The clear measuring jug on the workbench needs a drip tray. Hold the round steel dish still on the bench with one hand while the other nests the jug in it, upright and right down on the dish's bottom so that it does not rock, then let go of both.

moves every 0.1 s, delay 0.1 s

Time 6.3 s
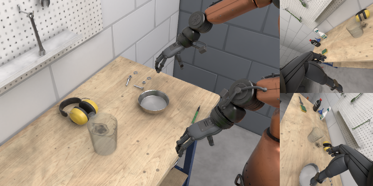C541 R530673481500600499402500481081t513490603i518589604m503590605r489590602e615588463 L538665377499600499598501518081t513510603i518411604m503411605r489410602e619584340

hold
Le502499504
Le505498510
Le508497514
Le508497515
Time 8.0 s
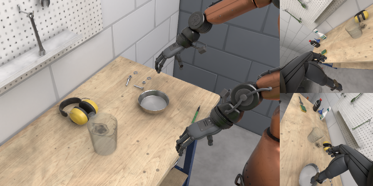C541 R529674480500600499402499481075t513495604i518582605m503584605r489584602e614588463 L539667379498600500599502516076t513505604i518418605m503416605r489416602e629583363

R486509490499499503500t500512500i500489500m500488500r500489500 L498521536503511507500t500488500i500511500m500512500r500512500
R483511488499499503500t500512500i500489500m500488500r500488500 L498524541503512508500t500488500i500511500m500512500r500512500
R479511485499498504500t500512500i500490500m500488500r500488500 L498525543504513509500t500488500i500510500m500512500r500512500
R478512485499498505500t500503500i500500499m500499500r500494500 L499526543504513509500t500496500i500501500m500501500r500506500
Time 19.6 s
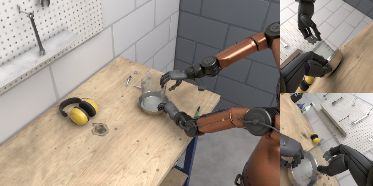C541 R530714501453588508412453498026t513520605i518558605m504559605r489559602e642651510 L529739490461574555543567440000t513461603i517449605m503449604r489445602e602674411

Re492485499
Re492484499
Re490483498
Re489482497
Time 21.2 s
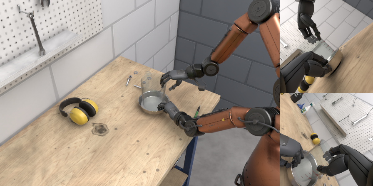C541 R530714501453588508412453498026t513520605i518558605m504559605r489559602e616621499 L529739490461574555543567440000t513461603i517449605m503449604r489445602e602674411

R501491500t500488500i500512500m500512500r500511500 L501499499t500499500i500501500r500500501
R502484500m500510500r500511500 L501497498t500502500i500498500m500498500r500498500
R503477500 L502495497t500504500i500496500m500496500r500496499
R506473499 L503493496t500512500i500492500m500491500r500492499
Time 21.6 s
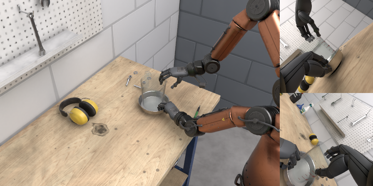C541 R531709501453588508412453498048t513509605i518569605m503570605r489570602e612615495 L529739489461574555543567440003t513462603i517447605m503448604r489444603e602674411

R510473499 L504489495t500527501i500479500m500480501r500485500e497480501
R516475499 L506484492t500526501i500482500m500485501e494470499
R523478499 L510477486i500490500
R526480499 L515472480t500509500m500497500r500498500
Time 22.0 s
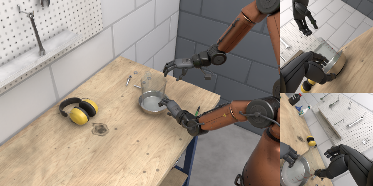C541 R538696501453588508412453498050t513508605i518570605m503570605r489571602e618602485 L532732485461574555543567440046t513488605i517428605m503430605r489429602e601660412

R525484499 L520471474
R521488499 L521474471t500502500
R514491500 L516481477
R509494500 L509488485
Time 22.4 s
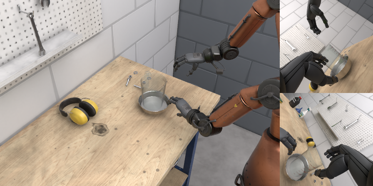C541 R546691500453588508412453497050t513508605i518570605m503570605r489571602e621597479 L539721475461574555543567440050t513491605i517429605m503430605r489429602e605645412

L504495493
R501499500
hold
hold
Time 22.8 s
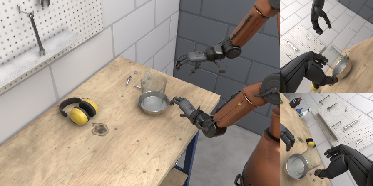C541 R548690500453588508412453497050t513508605i518570605m503570605r489571602e621595477 L541719472461574555543567440050t513492604i517429605m503429605r489429602e606640412

hold
hold
hold
hold
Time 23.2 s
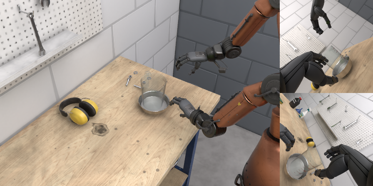C541 R548690500453588508412453497050t513508605i518570605m503570605r489571602e621595477 L541719472461574555543567440050t513492604i517429605m503429605r489429602e606640412

hold
hold
hold
hold
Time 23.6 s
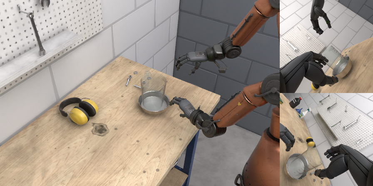C541 R548690500453588508412453497050t513508605i518570605m503570605r489571602e621595477 L541719472461574555543567440050t513492604i517429605m503429605r489429602e606640412

done
